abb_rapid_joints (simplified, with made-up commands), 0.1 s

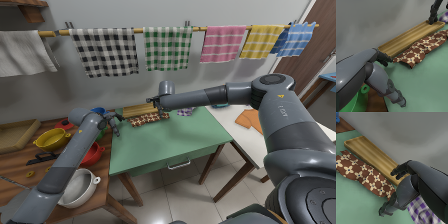R joints 85 61 -94 102 57 -52 74, 670 -132 873, 0 2 -100, 100 4 0, 90, tips 16 -7 123, 28 99 125, 6 100 125, -13 40 67. L joints 31 29 -24 100 38 -71 33, 645 107 832, -3 -31 -95, -98 18 -3, 96, tips 16 11 123, 29 -105 124, 6 -105 125, -13 -40 67. Torso joints 554. Base. Head -17 40. Camera 131 -26 1319, 73 -23 -64, -30 -95 0
T_ROB_R: MoveAbsJ [85.4,60.7,-93.5,102.4,56.9,-52.1,74.2], v10, fine, tool0;
T_ROB_R: g_MoveTo 89.6;
T_ROB_R: Set_thumb [16.2,-6.6,123.3];
T_ROB_R: Set_index [28.4,99.4,124.8];
T_ROB_R: Set_middle [5.6,99.5,124.7];
T_ROB_R: Set_ring [-13.1,40.4,66.7];
T_ROB_L: MoveAbsJ [30.6,29.1,-24.2,100.5,37.7,-70.9,33.5], v10, fine, tool0;
T_ROB_L: g_MoveTo 96.0;
T_ROB_L: Set_thumb [16.5,10.7,122.6];
T_ROB_L: Set_index [28.9,-104.8,123.9];
T_ROB_L: Set_middle [5.6,-104.8,124.6];
T_ROB_L: Set_ring [-13.1,-40.4,66.9];
Set_torso [554.5];
Set_base [0.0,0.0,0.0];
Set_head [-17.3,40.0];

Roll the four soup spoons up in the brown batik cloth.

T_ROB_R: MoveAbsJ [85.2,62.0,-94.1,102.9,56.6,-52.1,74.8], v100, fine, tool0;
T_ROB_R: Set_thumb [16.4,-6.0,123.3];
T_ROB_R: Set_index [28.3,99.7,124.8];
T_ROB_R: Set_middle [5.6,99.3,124.7];
T_ROB_R: Set_ring [-13.2,40.4,66.3];
T_ROB_L: MoveAbsJ [30.5,29.1,-24.2,100.4,37.6,-70.9,33.5], v10, fine, tool0;
T_ROB_L: Set_thumb [16.4,10.8,122.8];
T_ROB_L: Set_index [28.8,-105.0,124.2];
T_ROB_L: Set_middle [5.6,-105.0,124.6];
T_ROB_L: Set_ring [-13.2,-40.4,67.0];
